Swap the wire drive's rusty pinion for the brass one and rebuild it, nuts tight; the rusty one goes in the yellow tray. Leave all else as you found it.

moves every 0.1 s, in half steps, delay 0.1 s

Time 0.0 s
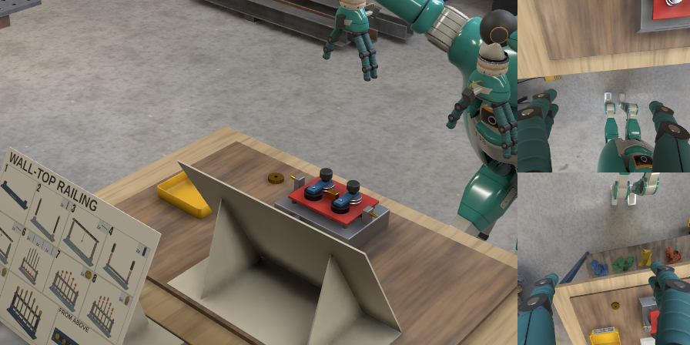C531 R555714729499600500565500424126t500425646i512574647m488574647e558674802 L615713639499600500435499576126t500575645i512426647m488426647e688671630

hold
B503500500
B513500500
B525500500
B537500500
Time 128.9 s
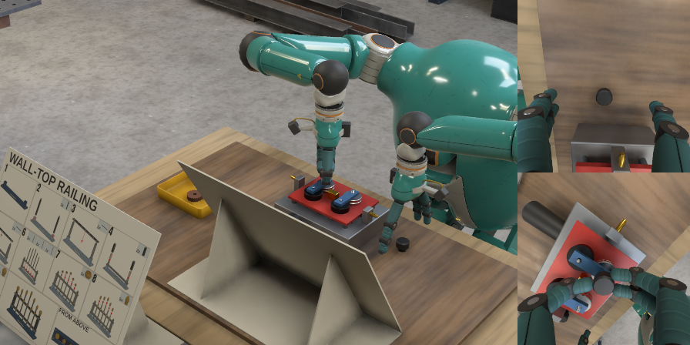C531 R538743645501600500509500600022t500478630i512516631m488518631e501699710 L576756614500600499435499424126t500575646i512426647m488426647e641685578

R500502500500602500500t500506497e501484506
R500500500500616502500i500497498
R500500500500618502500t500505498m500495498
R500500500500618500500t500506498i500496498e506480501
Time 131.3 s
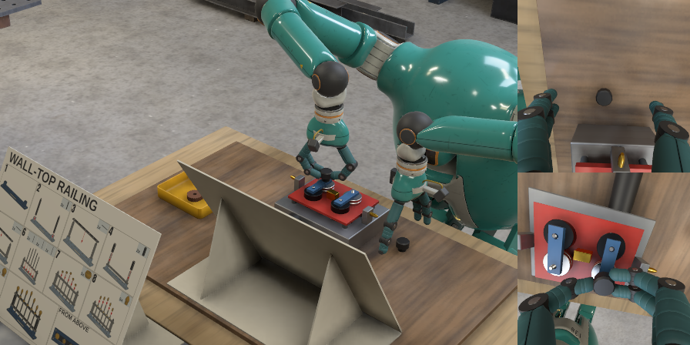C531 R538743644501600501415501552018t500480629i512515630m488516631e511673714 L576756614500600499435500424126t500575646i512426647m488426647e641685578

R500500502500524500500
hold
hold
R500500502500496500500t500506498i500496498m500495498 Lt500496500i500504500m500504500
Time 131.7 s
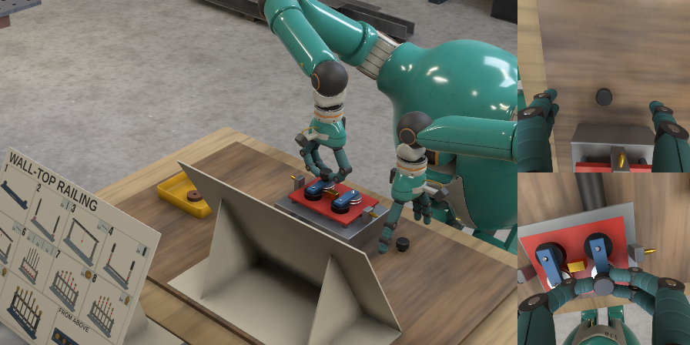C531 R538743644501600500435501576018t500480629i512515630m488516631e512671714 L576756614500600499435499424126t500575646i512426647m488426647e641685578

R500500502500490500500t500502499i500499499m500498499 Lt500488500i500512500m500512500
R500500502500478500500t500499500i500501500m500501500
R500500502500462500500t500498500i500502500m500502500 Lt500490499i500510499m500510499
R500502500500430500500t500497500i500503500m500504500e492512497 Lt500493499i500510499m500510499
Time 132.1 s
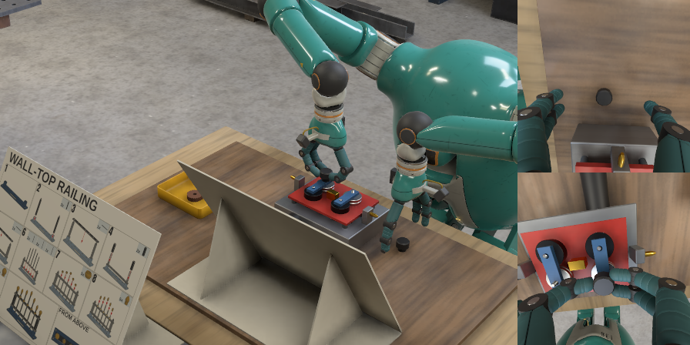C531 R538743645501600500429500570020t500479630i512516630m488517631e512671714 L576756614500600499435499424112t500565646i512436647m488437647e641685578

R500502500498398500500t500497500i500504500m500504500 Lt500494500i500510500m500510500
R500500500498386500500 Lt500494500i500511500m500511500
R500500500500386500500i500503500m500502500e488522497 Lt500493500i500512498m500512498
R500500500500384500500t500501500 Lt500492500i500511495m500511495
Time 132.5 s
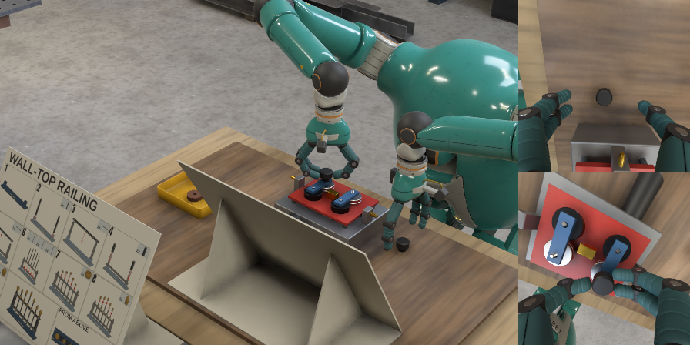C531 R538744645500600501400500509027t500476630i512519631m488520631e509676714 L576756614500600499435499424092t500557646i512448647m488448647e641685578

R500500500500384498500i500502500e490520497 Lt500492500i500512489m500512489
R500500500500384498500 Lt500492499i500513486m500513486
R500500500498384500500 Lt500491496i500512489m500511489
R500500500498384500500e492520495 Lt500491492i500504494m500503494
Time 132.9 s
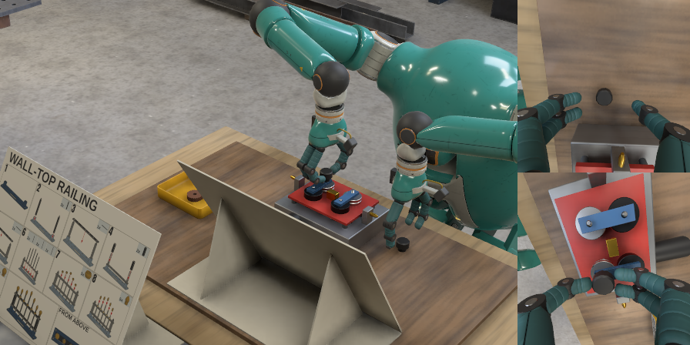C531 R538743645500600501429501429028t500477630i512521631m488521631e507680713 L576756614500600499435499424066t500548645i512465637m488465637e641685578

R500500500500384500500 Lt500490488i500503498m500502498
R502500500500384500500e494518495 Lt500488488i500503500m500503500
R500502500500384500500 Lt500490492i500503500
R500500500500384498500 Lt500497500m500502499
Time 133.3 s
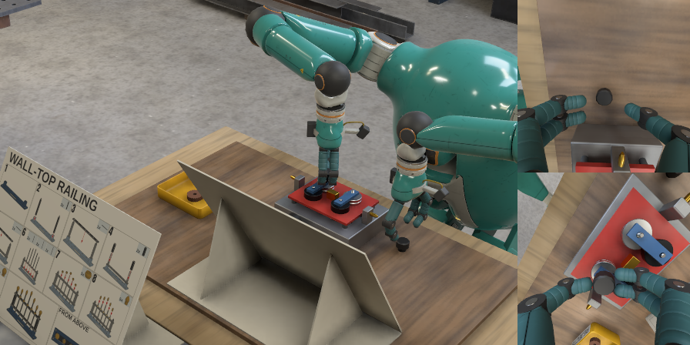C531 R538744645499600500509500400028t500477630i512522631m488521631e505685712 L576756614500600499435499424046t500534634i512471631m488471631e641685578

R500500500500382498500e494518495 L500502500t500502504i500504499m500504499
R500500500500384500500 L500512498t500502500i500501500m500501500
R500500500500384500500 L500524498t500499497
R500502500500384500500e494520497 L500536498t500497496i500498500
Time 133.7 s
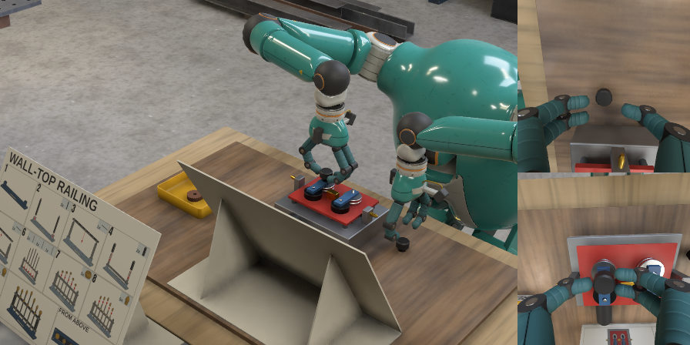C531 R538743645499600499583500444028t500477630i512522631m488521631e503690712 L576757614500600499435499424040t500532633i512475630m488474630e641685578

R498500500500384500500 L498540498i500499500m500499500
R500500500500384500500e496512500 L500534500t500498499
R500500500500384500500 L500522500
R500500500500384500500 L500512500
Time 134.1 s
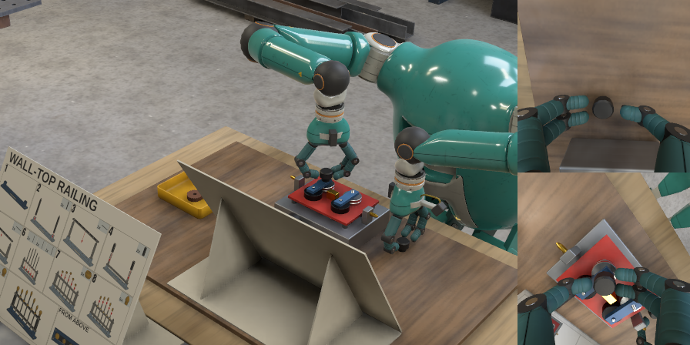C531 R538744645500600499598500518028t500477630i512522631m488521631e502694711 L576764614500600499435500424039t500529629i512473631m488474631e639688577

R500500498500386498500e496520496
R500500500500384498500
R500500500500384500500e498514496
R500500500500384500500
